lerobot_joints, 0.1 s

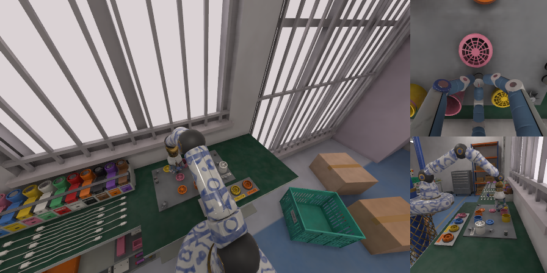R joints -1 57 6 76 -7 48 -50, 622 51 787, 0 0 -100, 50 86 0, 17, tips 0 -16 147, 15 9 147, -14 8 147. Torso joints 514. Base. Camera 18 116 1549, 70 -32 -63, -42 -91 0
{"j1.pos": -1.2, "j2.pos": 56.7, "j3.pos": 6.5, "j4.pos": 75.8, "j5.pos": -7.2, "j6.pos": 47.9, "j7.pos": -50.2, "grip.pos": 12, "thumb_x.pos": 0.0, "thumb_y.pos": -16.5, "thumb_z.pos": 146.8, "index_x.pos": 15.0, "index_y.pos": 8.8, "index_z.pos": 146.8, "middle_x.pos": -13.8, "middle_y.pos": 8.1, "middle_z.pos": 147.1, "t1.pos": 514.1, "forward.pos": 0.0, "left.pos": 0.0, "turn_left.pos": 0.0}

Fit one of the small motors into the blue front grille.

{"j1.pos": -1.2, "j2.pos": 56.7, "j3.pos": 6.5, "j4.pos": 75.8, "j5.pos": -7.2, "j6.pos": 47.9, "j7.pos": -50.2, "grip.pos": 0, "thumb_x.pos": 0.0, "thumb_y.pos": -8.3, "thumb_z.pos": 142.8, "index_x.pos": 4.9, "index_y.pos": 2.7, "index_z.pos": 140.8, "middle_x.pos": -3.7, "middle_y.pos": 2.1, "middle_z.pos": 141.0, "t1.pos": 514.0, "forward.pos": 0.1, "left.pos": 0.0, "turn_left.pos": 0.0}
